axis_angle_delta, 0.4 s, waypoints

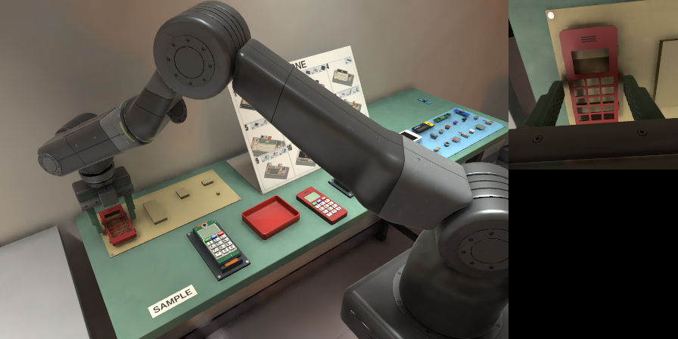R 606 413 28, 0 0 -100, 2 -100 0, 66. Base. Camera -87 442 594, 70 -41 -58, -53 -85 -4

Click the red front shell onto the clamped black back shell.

position: 0.1 0.0 -0.1; gripper: 4.9
base: 0.0 0.0 0.0
